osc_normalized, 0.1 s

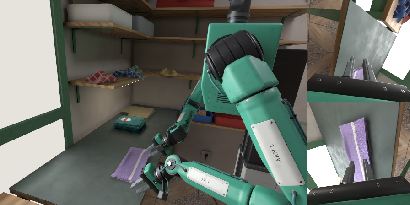R 387 -14 854, 73 12 -67, -67 -6 -74, 22. L 345 239 852, 73 7 -68, 66 14 73, 22. Base. Camera 126 767 1387, 29 -92 -28, -95 -31 5

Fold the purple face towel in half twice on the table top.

[-0.002, -0.016, 0.001, 0.000, 0.000, 0.000, 0.59, -0.002, -0.016, 0.005, 0.000, 0.000, 0.000, 0.60, -0.004, -0.003, -0.001]
